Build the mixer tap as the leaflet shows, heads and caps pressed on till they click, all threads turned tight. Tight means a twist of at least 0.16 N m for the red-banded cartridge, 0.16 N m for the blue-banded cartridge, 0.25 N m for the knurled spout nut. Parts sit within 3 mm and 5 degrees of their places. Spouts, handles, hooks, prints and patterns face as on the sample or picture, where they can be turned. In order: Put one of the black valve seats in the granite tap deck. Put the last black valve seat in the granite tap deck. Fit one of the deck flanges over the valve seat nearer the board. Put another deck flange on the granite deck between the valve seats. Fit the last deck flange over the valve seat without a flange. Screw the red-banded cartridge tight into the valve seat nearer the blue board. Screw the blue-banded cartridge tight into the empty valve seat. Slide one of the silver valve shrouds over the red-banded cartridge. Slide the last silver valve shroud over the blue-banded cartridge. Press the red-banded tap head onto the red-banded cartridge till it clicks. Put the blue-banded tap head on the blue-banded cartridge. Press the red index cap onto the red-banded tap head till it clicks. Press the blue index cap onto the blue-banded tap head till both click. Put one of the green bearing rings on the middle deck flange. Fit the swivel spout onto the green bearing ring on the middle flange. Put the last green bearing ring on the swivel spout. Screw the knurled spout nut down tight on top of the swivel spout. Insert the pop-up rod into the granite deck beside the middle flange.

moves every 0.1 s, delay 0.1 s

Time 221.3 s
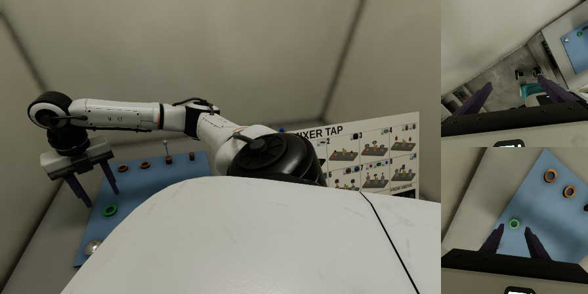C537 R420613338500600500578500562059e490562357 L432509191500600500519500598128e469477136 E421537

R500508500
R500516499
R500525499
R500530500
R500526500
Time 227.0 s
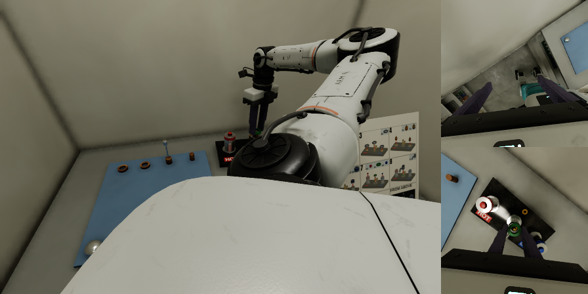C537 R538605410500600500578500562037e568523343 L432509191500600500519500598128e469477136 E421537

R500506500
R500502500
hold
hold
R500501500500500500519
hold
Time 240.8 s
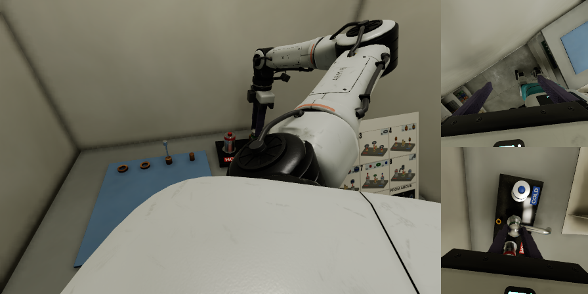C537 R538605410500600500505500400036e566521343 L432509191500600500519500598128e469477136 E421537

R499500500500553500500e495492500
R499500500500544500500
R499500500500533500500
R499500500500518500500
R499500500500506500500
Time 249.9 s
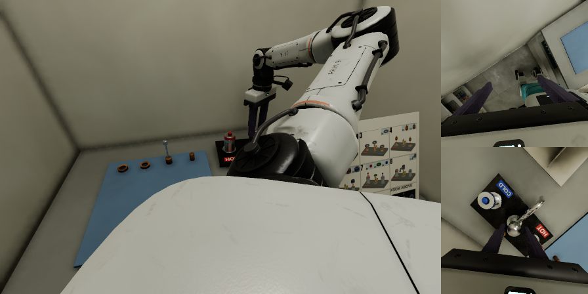C537 R538605410500600500431500428052e564516343 L432509191500600500519500598128e469477136 E421537

R500500500500475500500
R500500500500462500500e505508500
R500500500500453500500
R501500500500449500500
R500500500501448500500e505509499
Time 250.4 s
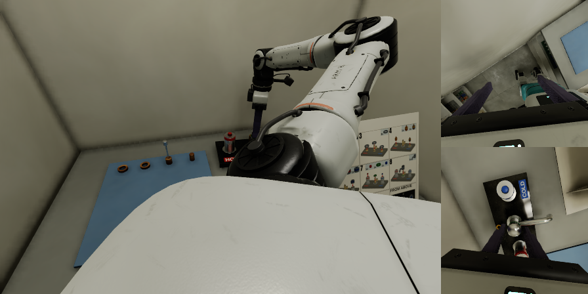C537 R538605410500600499486499401052e566519343 L432509191500600500519500598128e469477136 E421537

R500500500501448500500
R500500500500448500500
R500500500500447500500e503509501
R500500500500447500500
R500500500500448500500
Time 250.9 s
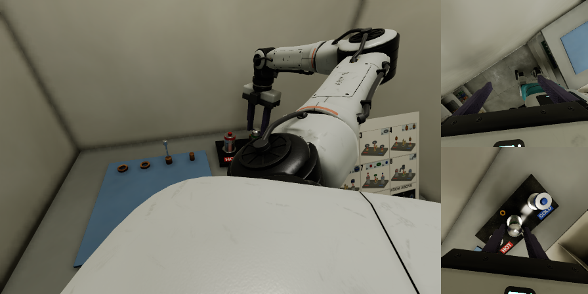C537 R538605410500600500575500434052e568524343 L432509191500600500519500598128e469477136 E421537

R500500500500448500500e502506500
R500500500500448500500
R500500501500448500500e503508499
R500500500500448500500
R500500500500448500500
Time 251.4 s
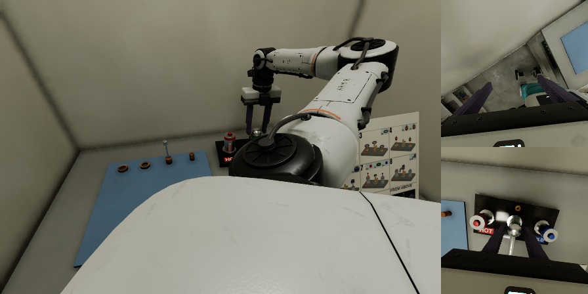C537 R538605410500600500597500526052e569527343 L432509191500600500519500598128e469477136 E421537

R500500500500448500500
R500500500500448500500e503507498
R500500500500448500500
R500500500500448500500
R500500500500447500500e502505499
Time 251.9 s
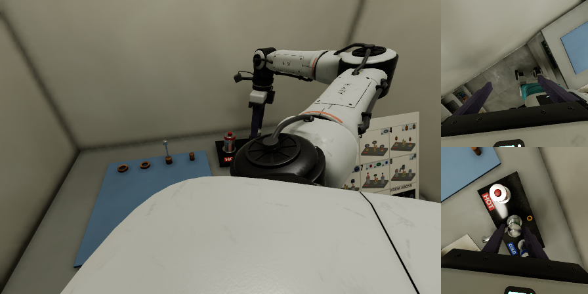C537 R538605410500600500532500595052e570530343 L432509191500600500519500598128e469477136 E421537

R500500500500447500500
R500500500500448500500
R500500500500448500500e501505500
R500500500500448500500
R500500500500449500500
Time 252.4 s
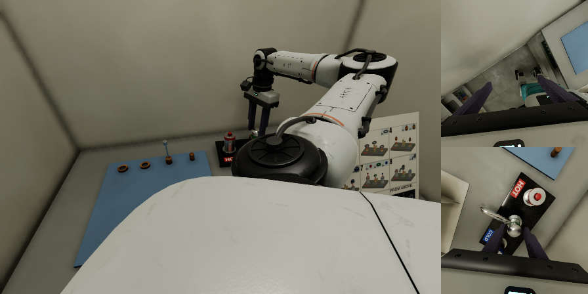C537 R538605410500600500438500579052e571532343 L432509191500600500519500598128e469477136 E421537

R500500500500458500500
R500500500500469500500e500504501
R500500500500482500500
hold
hold
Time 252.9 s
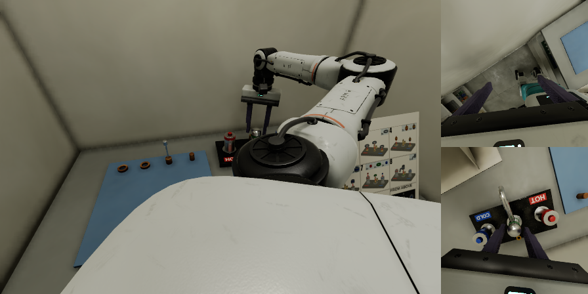C537 R538605410500600500405500531052e571534343 L432509191500600500519500598128e469477136 E421537

R500500500500501500478
hold
hold
hold
hold
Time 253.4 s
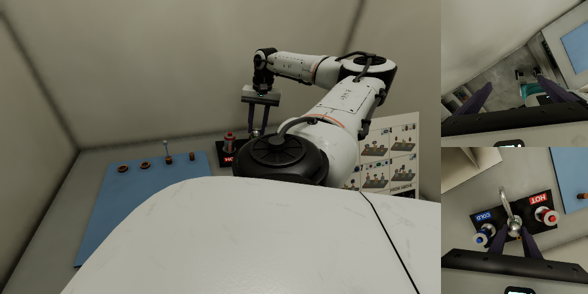C537 R538605410500600500405500532037e571534343 L432509191500600500519500598128e469477136 E421537

hold
R500500500500502500500
R500500500500512500490
R500500500500524500500
R500500500500537500500e499498501
R500500500500547500500
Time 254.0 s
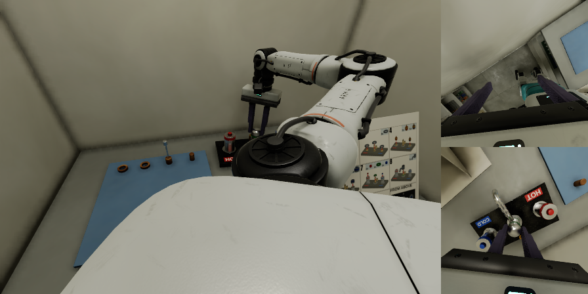C537 R538605410500600500416500555037e571533343 L432509191500600500519500598128e469477136 E421537

R500500500500552500500e499498501
R500500500500553500500
R500500500500552500500
R500500500500552500500e499498501
R500500500500552500500
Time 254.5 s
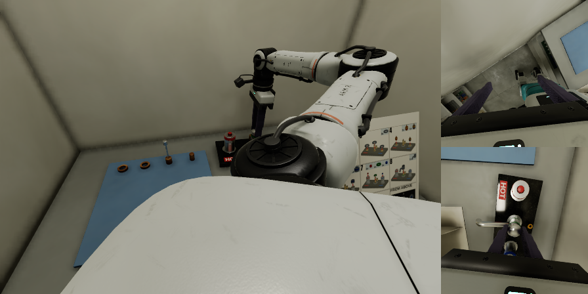C537 R538605410500600500497500600037e570531343 L432509191500600500519500598128e469477136 E421537

R500500500500552500500
R500500500500553500500
R500500500500553500500e499496500
R500500500500552500500
R500500500500552500500
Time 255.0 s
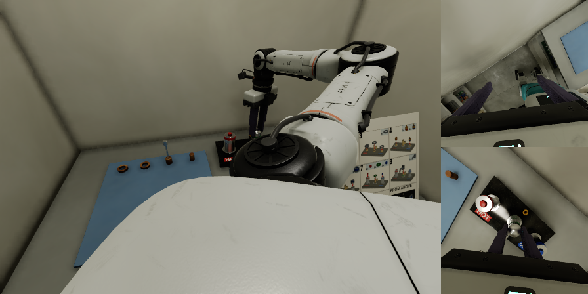C537 R538605410500600500582500557037e570529343 L432509191500600500519500598128e469477136 E421537

R500500500500553500500e499495499
R500500500500553500500
R500500500500552500500
R500500500500552500500e499495499
R499500500500552500500
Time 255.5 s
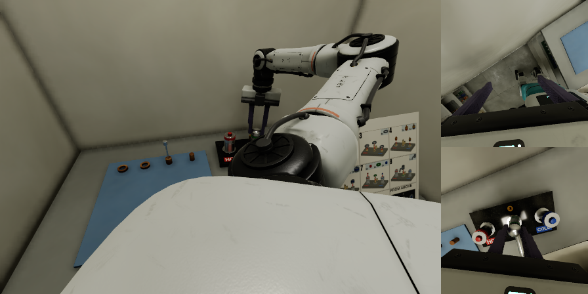C537 R538605410500600500593500464037e568526343 L432509191500600500519500598128e469477136 E421537

R499500500500552500500
R499500500500553500500
R499500500500553500500e498494499
R499500500500552500500
R499500500500552500500
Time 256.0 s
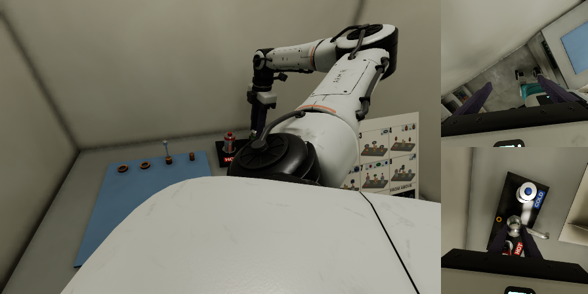C537 R538605410500600500521500402037e567522343 L432509191500600500519500598128e469477136 E421537

R499500500500552500500e497494500
R499500500500551500500
R499500500500543500500
R499500500500532500500
R499500500500517500500
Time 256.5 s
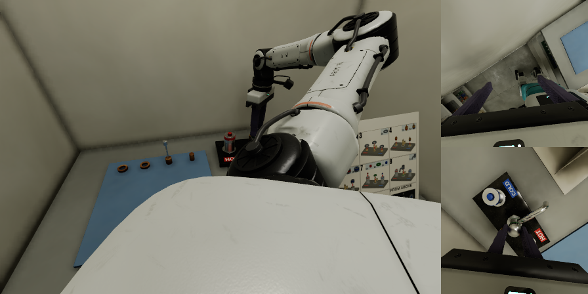C537 R538605410500600500438500422037e565518343 L432509191500600500519500598128e469477136 E421537

hold
hold
R499500500500500500515
hold
hold
hold
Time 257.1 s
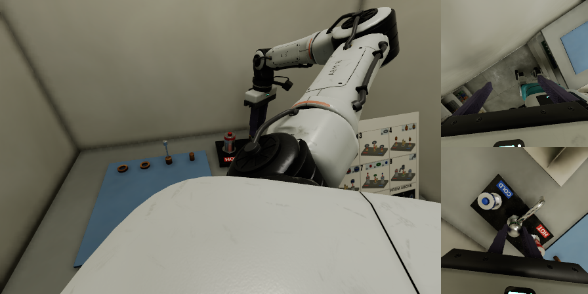C537 R538605410500600500430500429037e564517343 L432509191500600500519500598128e469477136 E421537

hold
hold
R501500500500497500500
R501500500500487500500
R501500500500476500500
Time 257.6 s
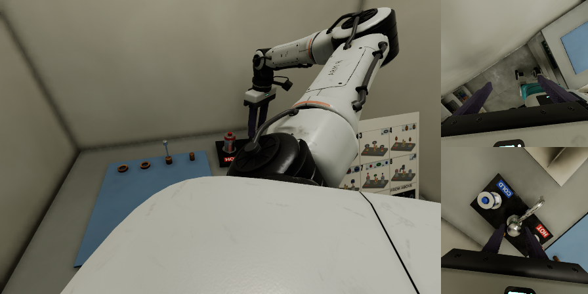C537 R538605410500600500431500427052e564517343 L432509191500600500519500598128e469477136 E421537

R500500500500463500500e505509500
R500500500500453500500
R500500500500448500500
R500500500501448500500e505508499
R500500500501448500500
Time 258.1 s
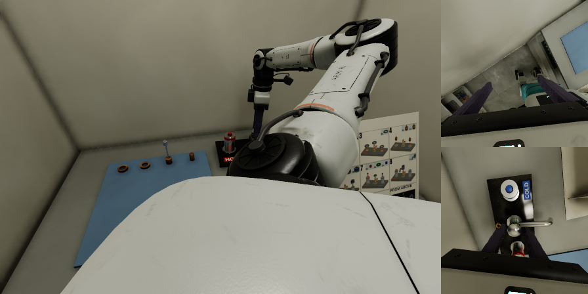C537 R538605410500600500497500400052e566521343 L432509191500600500519500598128e469477136 E421537

R501500500500448500500
R500500500500448500500e503510501
R500500500500448500500
R500500501500447500500
R500500500500447500500
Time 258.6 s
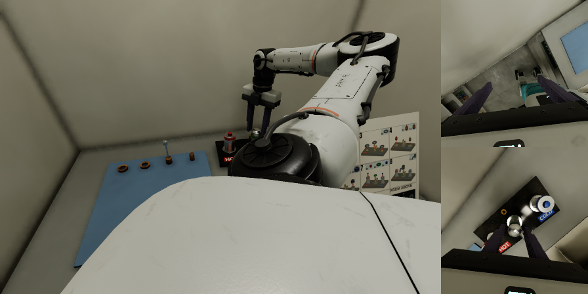C537 R538605410500600500581500441052e568525343 L432509191500600500519500598128e469477136 E421537

R500500500501448500500e503507500
R500500500501448500500
R500500500500448500500
R500500500500448500500e502507500
R500500500500448500500
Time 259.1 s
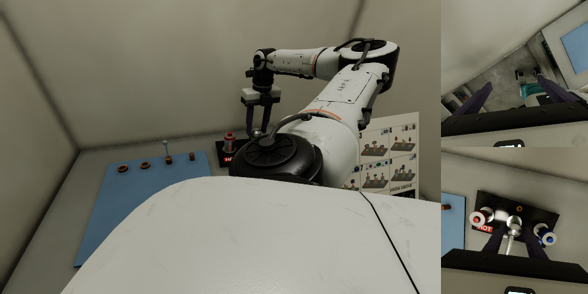C537 R538605410500600500593500535052e569528343 L432509191500600500519500598128e469477136 E421537

R500500500500448500500
R500500500500448500500e502506499
R500500500500448500500
R500500500500447500500
R500500500500447500500e500504501
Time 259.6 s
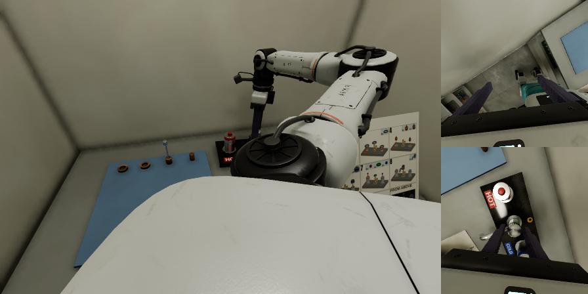C537 R538605410500600500523500597052e570531343 L432509191500600500519500598128e469477136 E421537

R500500500500448500500
R500500500500448500500
R500500500500448500500e501506500
R500500500500450500500
R500500500500458500500
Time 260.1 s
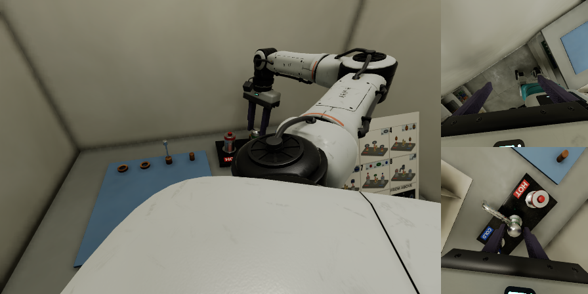C537 R538605410500600500431500572052e571533343 L432509191500600500519500598128e469477136 E421537

R500500500500468499500
R500500500500482500500
R500500500500494500500
hold
R500500500500500500477
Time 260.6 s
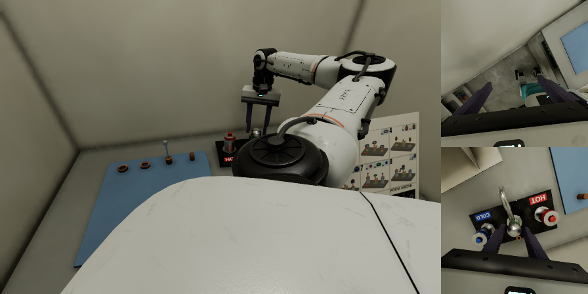C537 R538605410500600500405500531052e571534343 L432509191500600500519500598128e469477136 E421537

hold
hold
hold
hold
hold
R500500500500503500500
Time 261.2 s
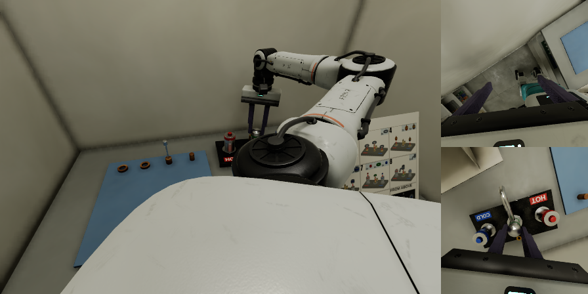C537 R538605410500600500405500531037e571534343 L432509191500600500519500598128e469477136 E421537

R500500500500513500500
R500500500500524500500e500500500
R500500500500537500500
R500500500500547500500e500499500
R500500500500552500500
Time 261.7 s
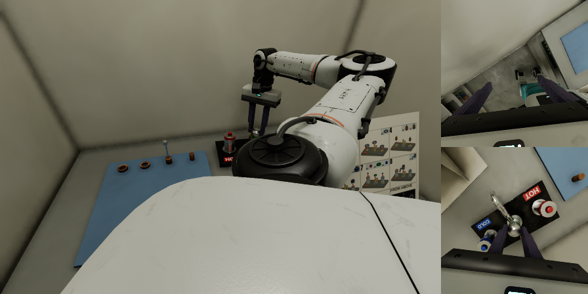C537 R538605410500600500421500562037e571533343 L432509191500600500519500598128e469477136 E421537

R500500500500553500500
R500500500500552500500e499498501
R500500500500552500500
R500500500500552500500
R500500500500553500500e499496500
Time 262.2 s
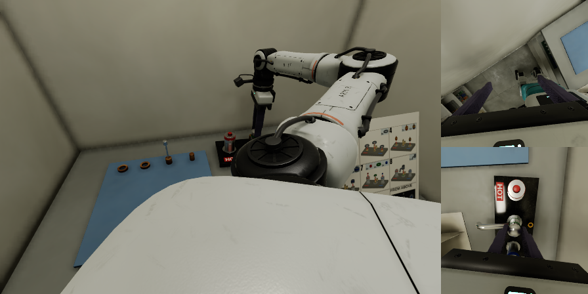C537 R538605410500600500507500600037e570531343 L432509191500600500519500598128e469477136 E421537

R500500500500553500500
R500500500500552500500
R500500500500552500500e498496502
R500500500500552500500
R500500500500552500500
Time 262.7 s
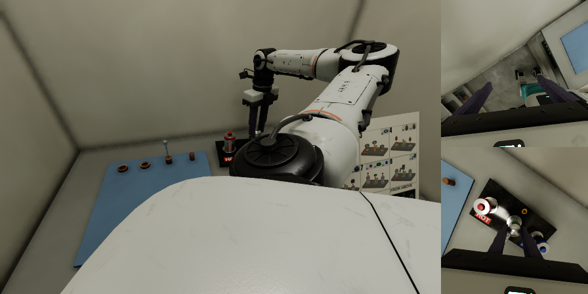C537 R538605410500600500587500549037e570529343 L432509191500600500519500598128e469477136 E421537

R500500500500553500500e498494500
R500500500500553500500
R500500500500552500500e498495500
R500500500500552500500
R500500500500553500500
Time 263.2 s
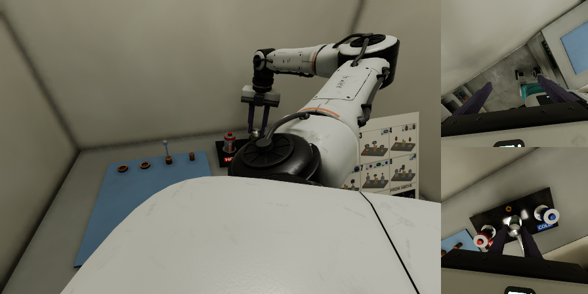C537 R538605410500600500589500455037e569525343 L432509191500600500519500598128e469477136 E421537

R500500500500553500500e498495500
R499500500500552500500
R499500500500552500500
R500500500500552500500
R500500500500552500500e497494500
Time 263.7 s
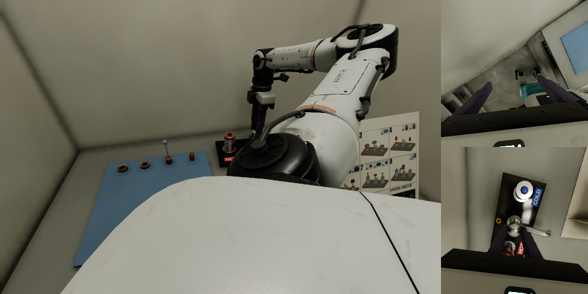C537 R538605410500600500511500401037e567521343 L432509191500600500519500598128e469477136 E421537

R500500500500551500500
R499500500500543500500
R499500500500532500500
R499500500500517500500
R500500500500506500500
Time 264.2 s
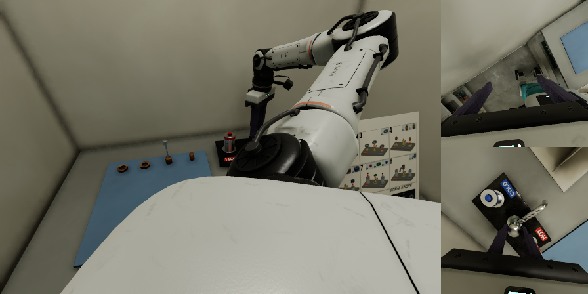C537 R538605410500600500434500425037e564517343 L432509191500600500519500598128e469477136 E421537

hold
hold
R499500500500500500515
hold
hold
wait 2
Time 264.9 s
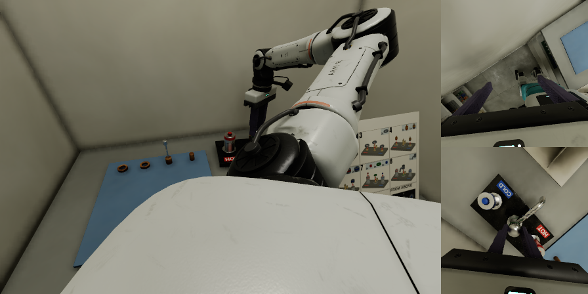C537 R538605410500600500430500428039e564517343 L432509191500600500519500598128e469477136 E421537

R501500500
R501500500500493500500
R501500500500482500500e504505499
R500500500500469500500
R500500500500457500500
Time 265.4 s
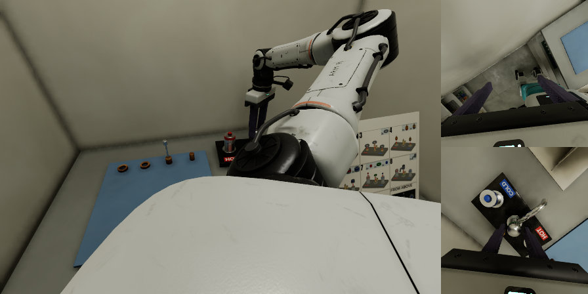C537 R538605410500600500440500420052e565518343 L432509191500600500519500598128e469477136 E421537

R500500500500450500500e505509499
R500500500500448500500
R500500500500448500500
R500500500500448500500e504509500
R500500500500448500500
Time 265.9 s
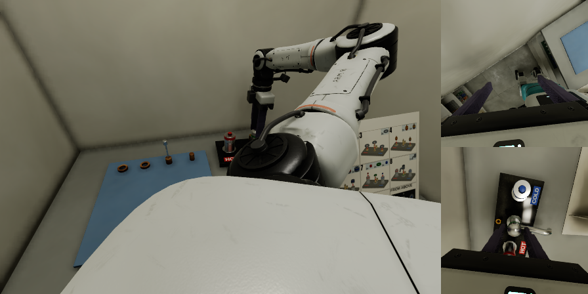C537 R538605410500600500525500403052e567522343 L432509191500600500519500598128e469477136 E421537

R500500500500448500500
R501500500500448500500
R500500500500448500500e504509499
R500500500500448500500
R500500500500448501500
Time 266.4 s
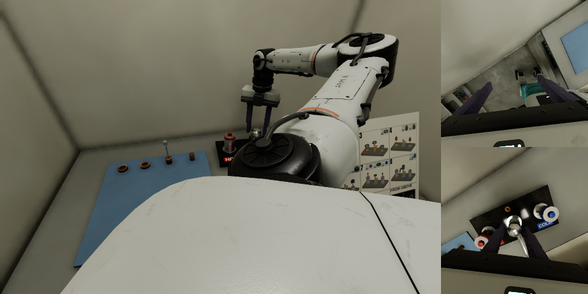C537 R538606410500600500595500467052e569526343 L432509191500600500519500598128e469477136 E421537

R500500500500448500500
R500500500500448500500e502508500
R499500500500448500500
R500500501500448500500
R500500500500448500500
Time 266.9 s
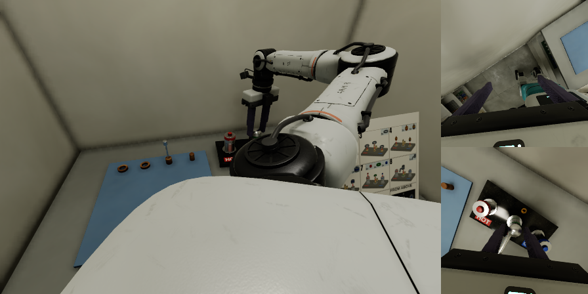C537 R538606410500600500580500560052e570530343 L432509191500600500519500598128e469477136 E421537

R500500500500448500500e502506499
R501500500500448500500
R500500500500448500500
R500500500500448500500e501504500
R500500500500448500500
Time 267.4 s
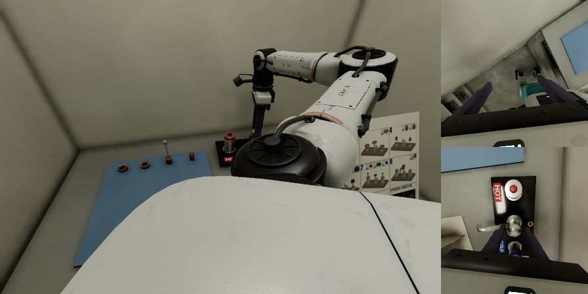C537 R538605410500600500494500600052e570531343 L432509191500600500519500598128e469477136 E421537

R500500500500448500500
R500500500500448500500e501505500
R500500500500454500500
R500500500500463500500
R500500500500475500500
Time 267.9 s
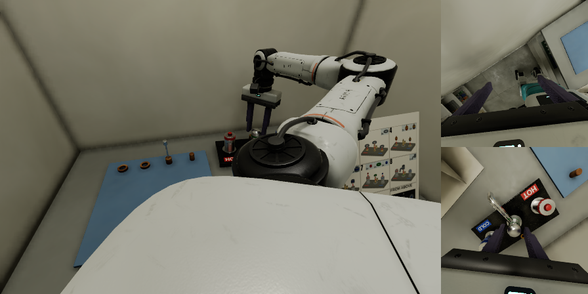C537 R538605410500600500416500554052e571534343 L432509191500600500519500598128e469477136 E421537

hold
R500500500500498500500
hold
R500500500500500500477
hold
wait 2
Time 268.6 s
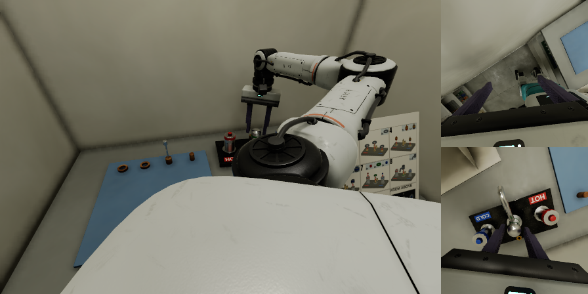C537 R538605410500600500406500533052e571534343 L432509191500600500519500598128e469477136 E421537

hold
hold
R500500500500507500500
R500500500500518500490e499501502
R500500500500531500500
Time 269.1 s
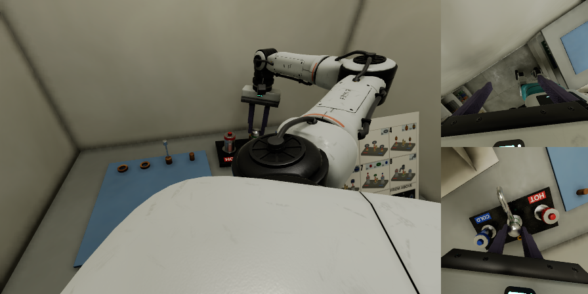C537 R538606410500600500409500541037e571533343 L432509191500600500519500598128e469477136 E421537

R500500500500543500500
R500500500499549500500e499498500
R500500500499552500500
R500500500500552500500
R500500500500552500500e499497501
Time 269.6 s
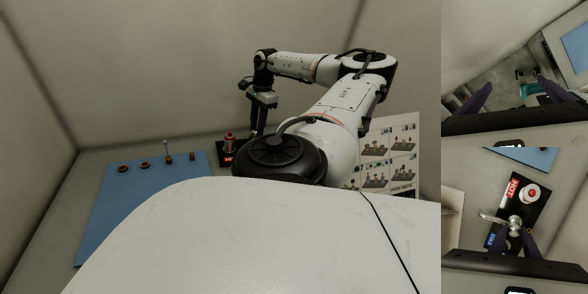C537 R538605410500600500470500595037e571532343 L432509191500600500519500598128e469477136 E421537

R500500500500552500500
R500500500500552500500
R500500500499552500500e498497501
R500500500499552500500
R500500500500552500500
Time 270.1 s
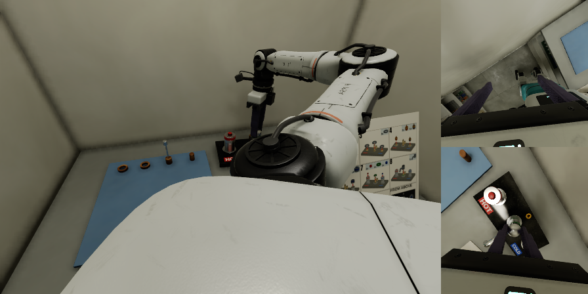C537 R538606410500600500562500578037e570530343 L432509191500600500519500598128e469477136 E421537

R500500500500552500500e499496500
R500500500500552500500
R500500500500552500500
R500500500500552500500e498496501
R500500500500552500500
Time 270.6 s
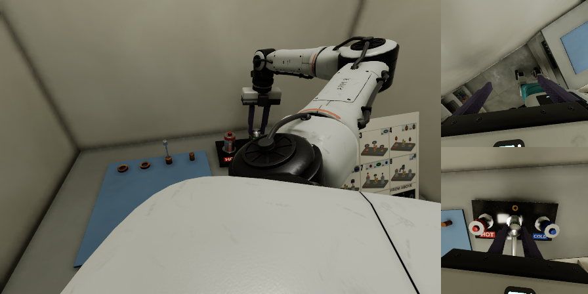C537 R538606410500600500600500492037e569527343 L432509191500600500519500598128e469477136 E421537

R500500500500552500500
R500500500500553500500e498494500
R499500500500553500500
R499500500500552500500
R500500500500552500500e497493500
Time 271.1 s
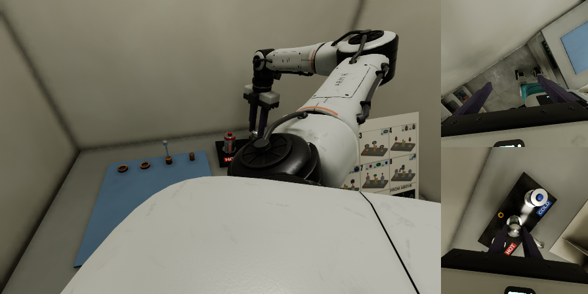C537 R538606410500600500549500413037e568524343 L432509191500600500519500598128e469477136 E421537

R500500500500552500500
R500500500500552500500
R500500500500553500500e497493500
R500500500500548500500
R500500500500540500500
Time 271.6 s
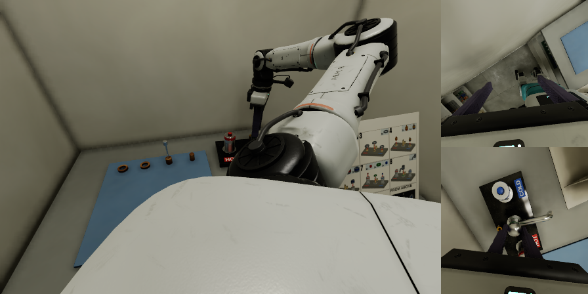C537 R538606410500600500458500409038e566520343 L432509191500600500519500598128e469477136 E421537

R500500500500527500500
R500500500500513500500
hold
hold
R500500500500500500516
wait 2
